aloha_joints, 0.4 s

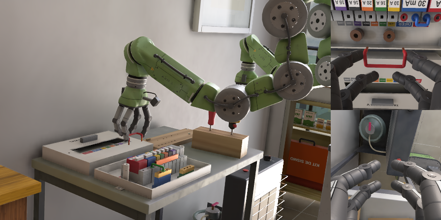R joints 26 -20 81 54 116 152 -100, 439 -372 965, 0 0 -100, -98 -18 0, 14, tips 19 -15 146, 18 15 147, -18 15 147, -18 -16 147. L joints 19 -15 64 69 120 151 8, 475 325 951, 8 -1 -100, 1 100 -1, 60, tips 18 36 146, 18 -40 146, -18 -19 144, -18 19 144. Torso joints 748. Base. Camera -371 1343 1313, 57 -80 -21, -80 -59 8
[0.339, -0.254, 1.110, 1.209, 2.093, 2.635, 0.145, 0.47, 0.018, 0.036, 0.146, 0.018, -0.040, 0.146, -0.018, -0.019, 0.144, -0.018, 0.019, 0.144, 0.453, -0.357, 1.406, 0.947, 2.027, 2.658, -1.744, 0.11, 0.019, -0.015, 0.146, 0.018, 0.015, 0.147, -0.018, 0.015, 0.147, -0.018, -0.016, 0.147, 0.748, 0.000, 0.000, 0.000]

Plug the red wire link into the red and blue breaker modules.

[0.519, -0.326, 1.109, 1.251, 2.151, 2.570, 0.028, 0.36, 0.018, 0.025, 0.145, 0.018, -0.022, 0.144, -0.018, -0.018, 0.144, -0.018, 0.019, 0.144, 0.452, -0.355, 1.402, 0.948, 2.028, 2.656, -1.741, 0.11, 0.019, -0.015, 0.146, 0.018, 0.015, 0.146, -0.018, 0.016, 0.147, -0.018, -0.015, 0.147, 0.749, 0.000, 0.000, 0.000]
